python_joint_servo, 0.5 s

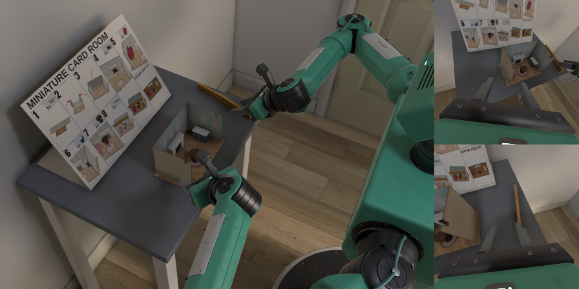R joints 73 51 -80 136 -148 94 87, 544 -203 65, 74 -9 -66, -13 -99 0, 40. L joints 106 59 -98 141 -127 58 66, 507 135 159, 68 -40 -62, -50 -86 2, 60. Torso joints 485. Base. Camera 185 718 1103, 27 -57 -78, -90 -44 2
right.servo_j([1.276, 0.887, -1.392, 2.377, -2.591, 1.649, 1.515])
right.gripper.move(0.040)
left.servo_j([1.848, 1.025, -1.716, 2.455, -2.209, 1.007, 1.159])
left.gripper.move(0.060)
torso.move(0.485)
base.move(0.000, 0.000, 0.000)

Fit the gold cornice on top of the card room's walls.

right.servo_j([1.300, 0.936, -1.383, 2.234, -2.555, 1.567, 1.470])
left.servo_j([1.848, 1.025, -1.716, 2.455, -2.208, 1.007, 1.159])
